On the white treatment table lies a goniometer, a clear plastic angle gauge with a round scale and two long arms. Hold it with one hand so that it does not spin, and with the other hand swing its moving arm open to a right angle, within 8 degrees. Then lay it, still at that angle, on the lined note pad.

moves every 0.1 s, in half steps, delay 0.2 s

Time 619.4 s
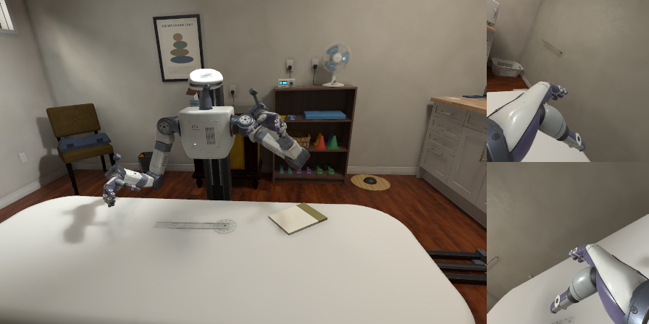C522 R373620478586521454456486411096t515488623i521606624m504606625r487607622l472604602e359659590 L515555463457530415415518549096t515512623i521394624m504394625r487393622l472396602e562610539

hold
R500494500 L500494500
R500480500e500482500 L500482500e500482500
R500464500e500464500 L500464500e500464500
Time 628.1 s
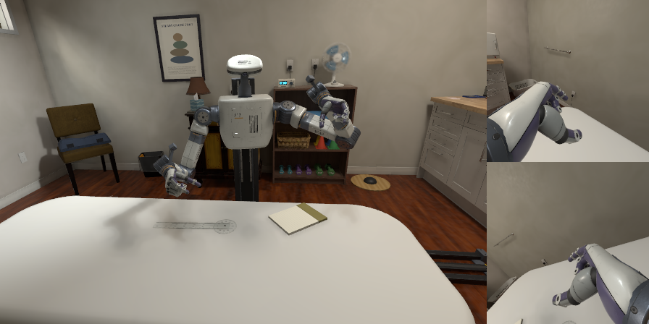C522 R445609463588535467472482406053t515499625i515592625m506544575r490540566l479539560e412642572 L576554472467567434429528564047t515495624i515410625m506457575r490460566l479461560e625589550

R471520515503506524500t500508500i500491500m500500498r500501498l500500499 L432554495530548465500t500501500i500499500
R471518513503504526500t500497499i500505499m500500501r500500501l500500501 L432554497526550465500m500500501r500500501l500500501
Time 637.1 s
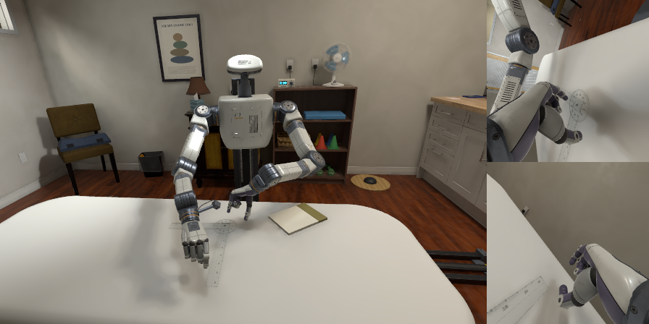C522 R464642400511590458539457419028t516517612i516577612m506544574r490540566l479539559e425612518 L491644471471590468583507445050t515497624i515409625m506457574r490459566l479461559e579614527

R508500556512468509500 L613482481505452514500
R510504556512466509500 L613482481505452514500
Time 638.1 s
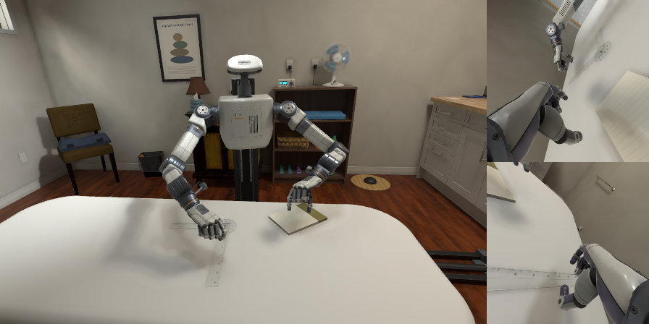C522 R468644430511598482585482451030t516516607i516578608m506544575r490540567l479539560e411611523 L552634461484587454589533532050t515498624i515408625m506457574r490459566l479461559e618613560

R508522548510470508500 L613482479503450512500
R508522546510470508500 L613482479503452512500
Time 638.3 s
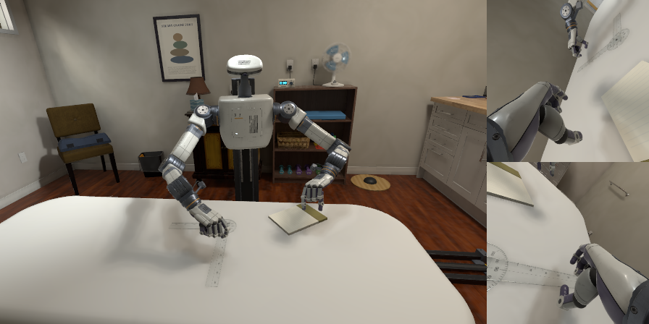C522 R469646436509599487591487461030t516516607i516578608m506544575r490540567l479539560e411611523 L565631458488588454580536548050t515498624i515408625m506457574r490459566l479461559e622610564

R508522544510472508500 L613480481505452512500
R508518536510476508500 L609480481505452512500
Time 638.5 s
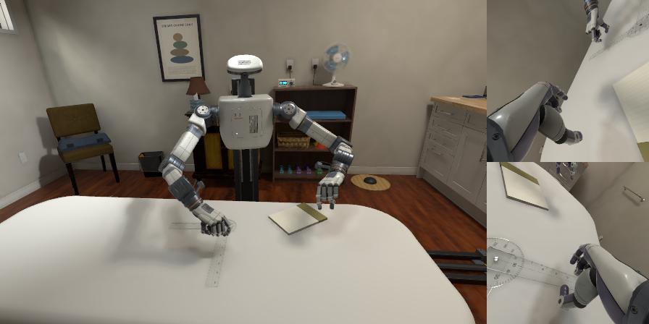C522 R470648441507599492595491471030t516516607i516578608m506544575r490540567l479539560e411611523 L577629456492588453568539562050t515498624i515408625m506457574r490459566l479461559e625608568

R507514530508480506500 L603482480503454512500
R505510524506484504500 L583486484502464510500
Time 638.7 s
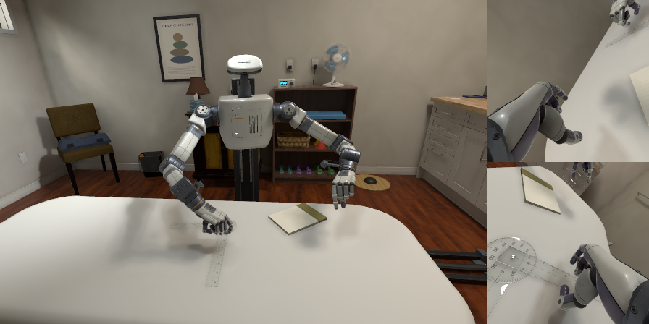C522 R471651446504600495598495481030t516516607i516578608m506544575r490540567l479539560e411612523 L589627454496589454554541574050t515498624i515408625m506457574r490459566l479461559e627606571

R503508518504490504500 L561490489502474506500
R502504510502494502500 L532496495502484502500
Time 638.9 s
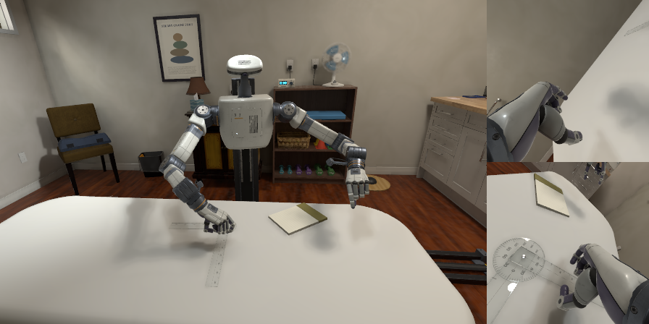C522 R471652449502600498599498489030t516516607i516578608m506544575r490540567l479539560e412612522 L600625452500589455538542582050t515498624i515408625m506457574r490459566l479461559e628605572

R500502502 L512498499
hold
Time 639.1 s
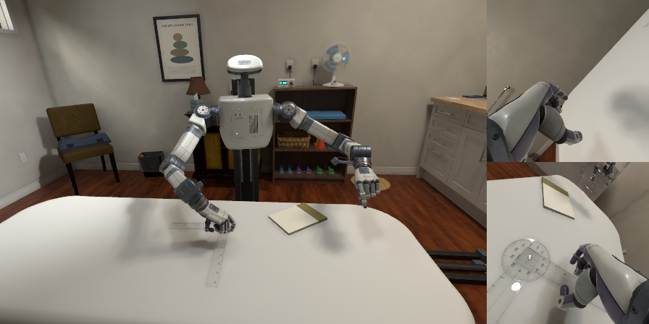C522 R472653452500600500600500493030t516516607i516578608m506544575r490540567l479539560e412612522 L607624451501590456529542586050t515498624i515408625m506457574r490459566l479461559e628605572

hold
hold
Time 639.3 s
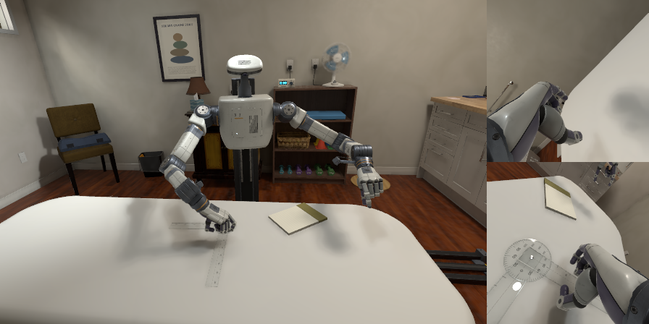C522 R472653452500600500600500494030t516516607i516578608m506544575r490540567l479539560e412612522 L609624451502590456526542587050t515498624i515408625m506457574r490459566l479461559e628605572

hold
R500498500
hold
R500498500
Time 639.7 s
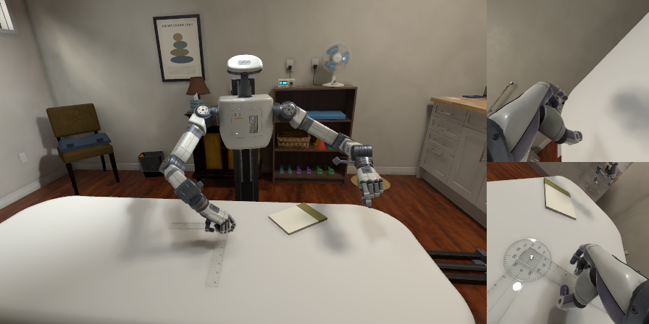C522 R472653452500600500600500494030t516516607i516578608m506544575r490540567l479539560e412612522 L609624451503590456526542587050t515498624i515408625m506457574r490459566l479461559e628605572

hold
hold
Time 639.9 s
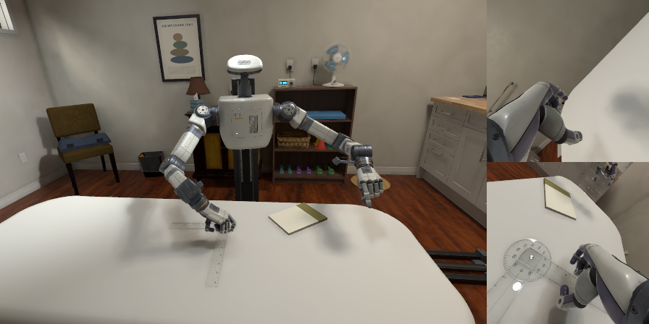C522 R472653452500600500600500494030t516516607i516578608m506544575r490540567l479539560e412612522 L609624451503590456526542587050t515498624i515408625m506457574r490459566l479461559e628605572

hold
R502512502
R506534502
R506546502
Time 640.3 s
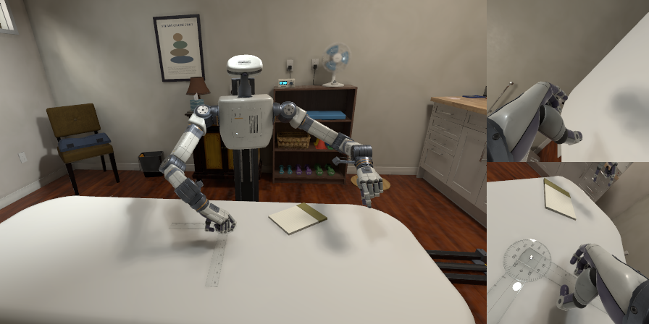C522 R472653452500600500600500494030t516516607i516578608m506544575r490540567l479539560e412612522 L609624451503590456526542587050t515498624i515408625m506457574r490459566l479461559e628605572

R504544500
R502532500
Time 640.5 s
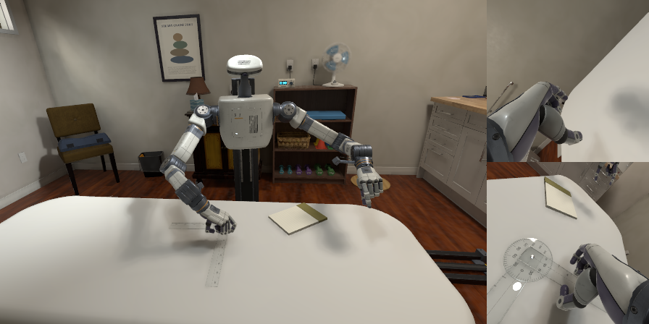C522 R472656452500600500600500494030t516516607i516578608m506544575r490540567l479539560e413613523 L609624451503590456526542587050t515498624i515408625m506457574r490459566l479461559e628605572

R500516500
hold
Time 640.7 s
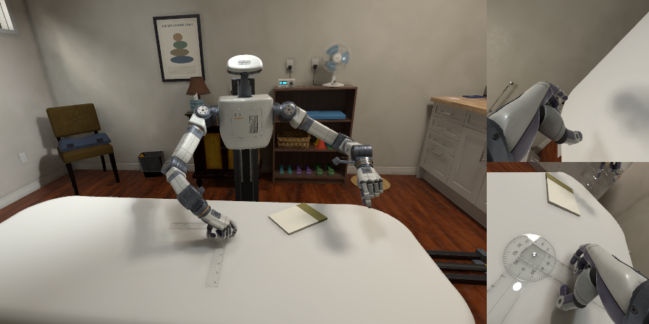C522 R473661452500600500600500494030t516516607i516578608m506544575r490540567l479539560e414614523 L609624451503590456526542587050t515498624i515408625m506457574r490459566l479461559e628605572

hold
R500504500t500505500i500495500
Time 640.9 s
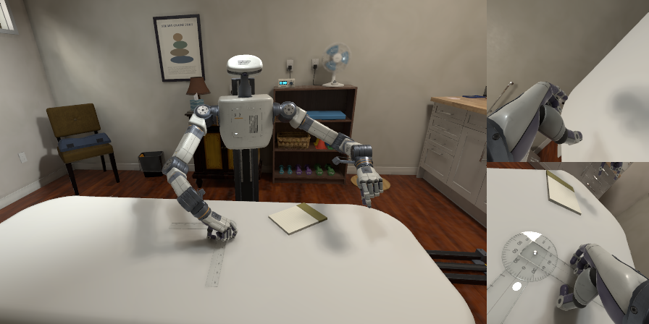C522 R473662452500600500600500494029t516516607i516578608m506544575r490540567l479539560e414615523 L609624451503590456526542587050t515498624i515408625m506457574r490459566l479461559e628605572

hold
hold
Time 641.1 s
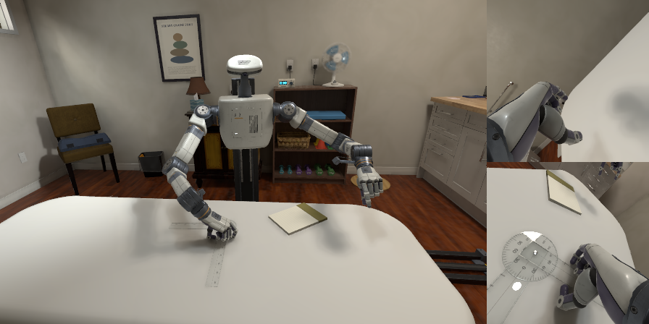C522 R473662452500600500600500494029t516516607i516578608m506544575r490540567l479539560e414615523 L609624451503590456526542587050t515498624i515408625m506457574r490459566l479461559e628605572

Rt501504500i501495500
R500502502i501495500
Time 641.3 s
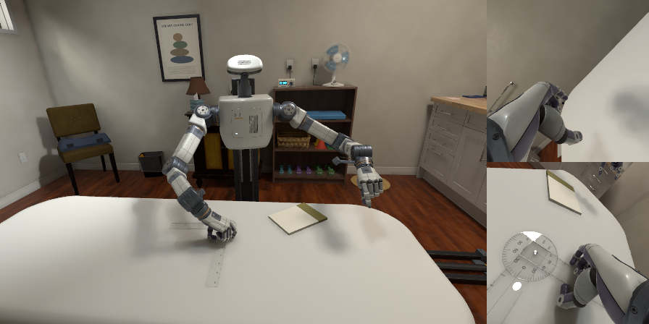C522 R473662452500600500600500494025t516519607i516575608m506544575r490540567l479539560e414615523 L609624451503590456526542587050t515498624i515408625m506457574r490459566l479461559e628605572

Rt501504500i501495500
Rt500499500i499500500
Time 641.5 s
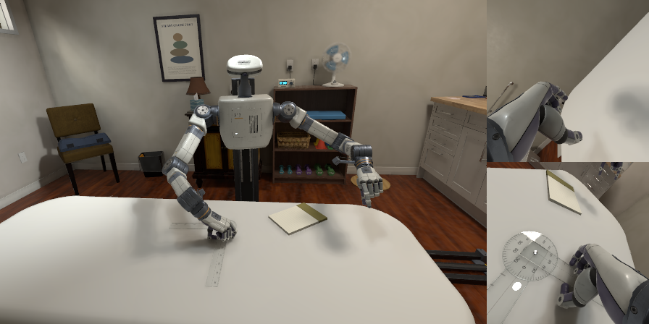C522 R472662452500600500600500494023t516519607i517573608m506544575r490540567l479539560e414615523 L609624451503590456526542587050t515498624i515408625m506457574r490459566l479461559e628605572

Rt500501499i500498499m500500499r500500499l500500499
R500504500t500503499i500496499m500500497r500500497l500500497
hold
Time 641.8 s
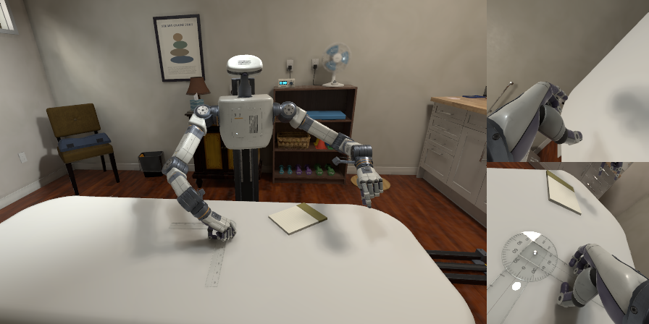C522 R473662452500600500600500494022t516520607i517571608m506544575r490540567l479539560e414615524 L609624451503590456526542587050t515498624i515408625m506457574r490459566l479461559e628605572

R500502500t500504499m500500497r500500497
Ri500495499m500500497r500500497l500500498
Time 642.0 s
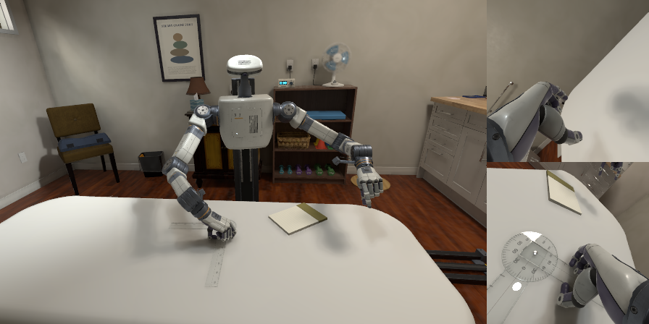C522 R473662452500600500600500494022t516520606i517571607m506544574r490540565l479539559e414615524 L609624451503590456526542587050t515498624i515408625m506457574r490459566l479461559e628605572

Ri501495499m500500497r500500497l500500498
Rm500500497r500500497l500500498
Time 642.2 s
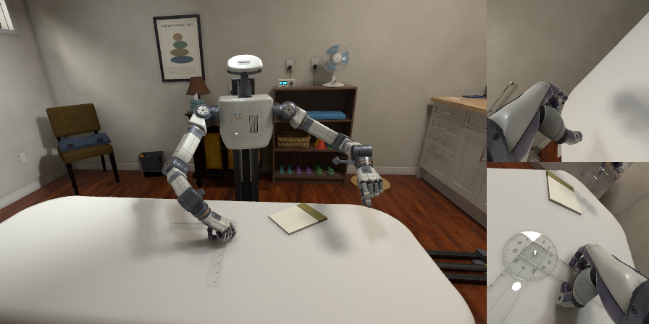C522 R473662452500600500600500494021t516521606i517571607m506544572r490540564l479539557e414615523 L609624451503590456526542587050t515498624i515408625m506457574r490459566l479461559e628605572

hold
Rm500500497r500501498l500501498
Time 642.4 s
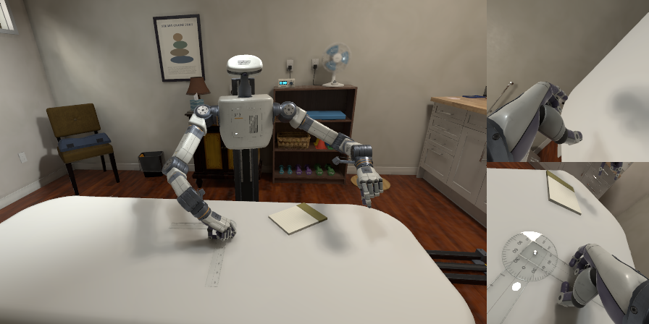C522 R473662452500600500600500494020t516521606i517571607m506544570r490540562l479539556e414615523 L609624451503590456526542587050t515498624i515408625m506457574r490459566l479461559e628605572

hold
hold
R500496500r499501499
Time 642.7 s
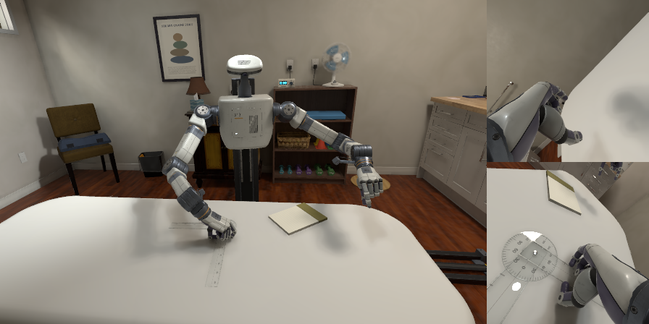C522 R473662452500600500600500494020t517521606i517571607m506544568r490540560l479540554e414615523 L609624451503590456526542587050t515498624i515408625m506457574r490459566l479461559e628605572

R500488500
R500476500
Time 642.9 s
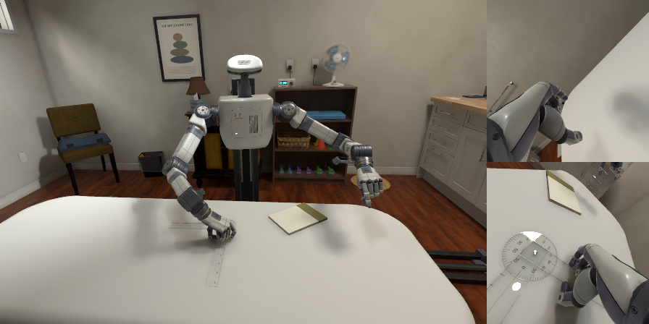C522 R473662452500600500600500494020t517521606i517571607m506544566r490541559l479540553e414615523 L609624451503590456526542587050t515498624i515408625m506457574r490459566l479461559e628605572

R500462500
R500448500t500504498m500501499r500501499l500501499
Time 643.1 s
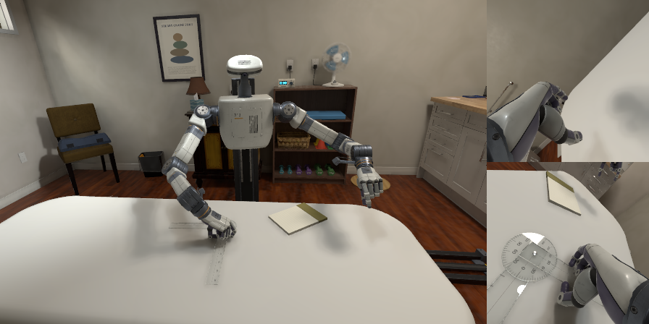C522 R473661452500600500600500494020t516521607i517571608m506544566r490541558l478540553e414614523 L609624451503590456526542587050t515498624i515408625m506457574r490459566l479461559e628605572

R500438500
R500434498m500501498r500501498l500501498
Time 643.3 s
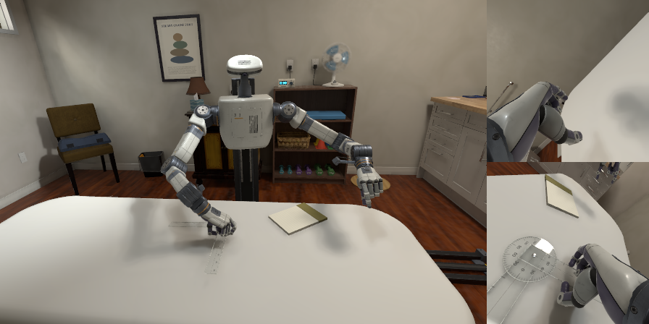C522 R473656452500600500600500494020t516522607i517570608m506544566r490541558l478541553e413613523 L609624451503590456526542587050t515498624i515408625m506457574r490459566l479461559e628605572

R500438500
R500462500
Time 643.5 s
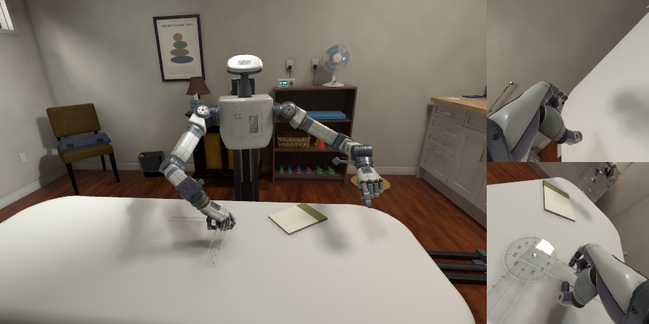C522 R473649452500600500600500494020t517522607i517570608m506545565r490542558l478541552e412612522 L609624451503590456526542587050t515498624i515408625m506457574r490459566l479461559e628605572

R500486500
hold
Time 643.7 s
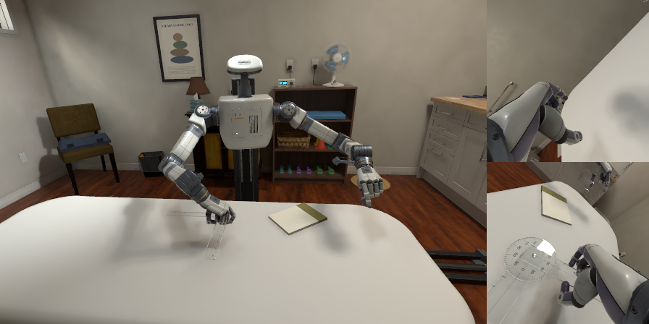C522 R473643452500600500600500494020t517522606i517570608m506545564r490542557l478542551e411609521 L609624451503590456526542587050t515498624i515408625m506457574r490459566l479461559e628605572

R500500500
R504500500500502502500
R524500505500508502500
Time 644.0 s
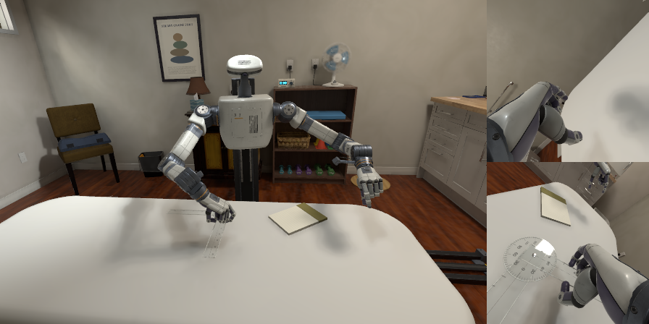C522 R473643452500600500600500494020t517522606i517570608m506545564r490542556l478542551e411609521 L609624451503590456526542587050t515498624i515408625m506457574r490459566l479461559e628605572

R548500508500514500500
R572500513500522500500
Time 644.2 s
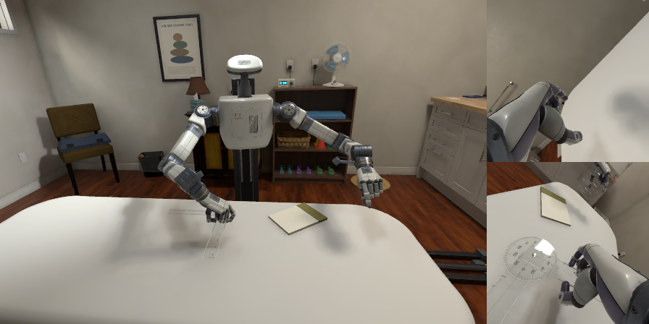C522 R473643452500600500600500493020t517522606i517570608m506545564r490542556l478542551e411609521 L609624451503590456526542587050t515498624i515408625m506457574r490459566l479461559e628605572

R587500516500528500500
R595500520500532500500 L500500500
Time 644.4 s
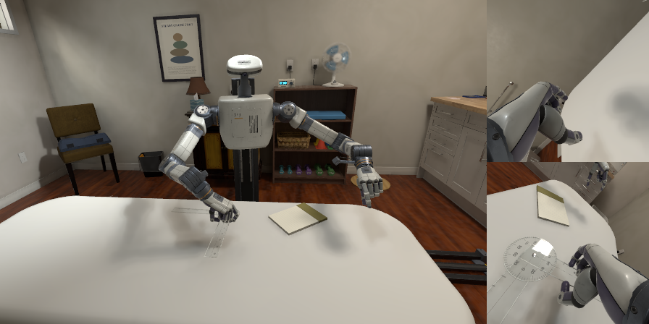C522 R478643453500600500599500488020t517522606i517570608m506545564r490542556l478542551e413610521 L609624451503590456526542587050t515498624i515408625m506457574r490459566l479461559e628605572

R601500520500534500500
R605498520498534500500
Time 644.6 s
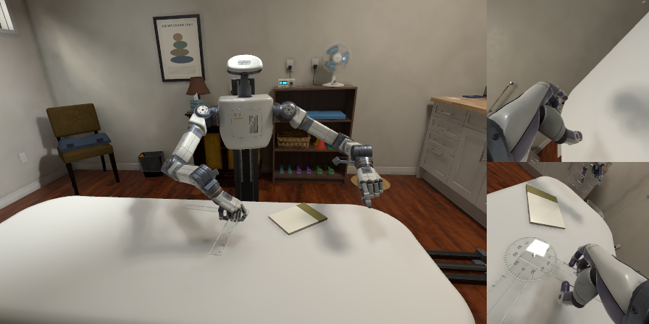C522 R487643455500600500598500478020t517522606i517570608m506545564r490542556l478542551e416612521 L609624451503590456526542587050t515498624i515408625m506457574r490459566l479461559e628605572

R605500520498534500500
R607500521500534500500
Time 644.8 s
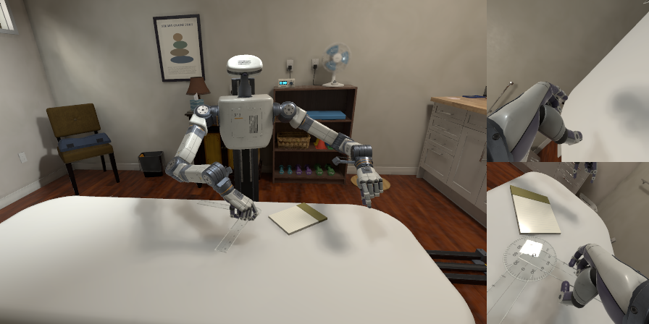C522 R497643457499600500594501466020t517522606i517570608m506545564r490542556l478542551e421614520 L609624451503590456526542587050t515498624i515408625m506457574r490459566l479461559e628605572

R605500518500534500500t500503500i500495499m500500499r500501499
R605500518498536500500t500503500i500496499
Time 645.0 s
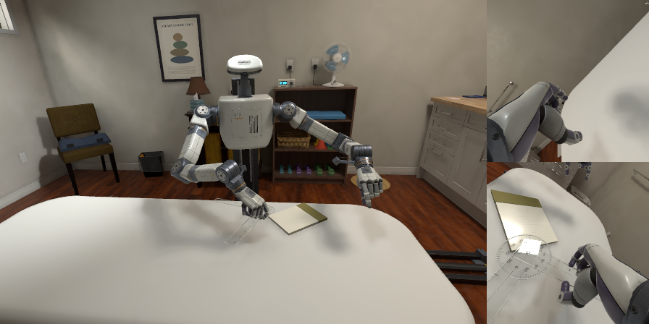C522 R509643459499600500589501454017t517524606i517568607m506545564r490542556l478542551e427616520 L609624451503590456526542587050t515498624i515408625m506457574r490459566l479461559e628605572

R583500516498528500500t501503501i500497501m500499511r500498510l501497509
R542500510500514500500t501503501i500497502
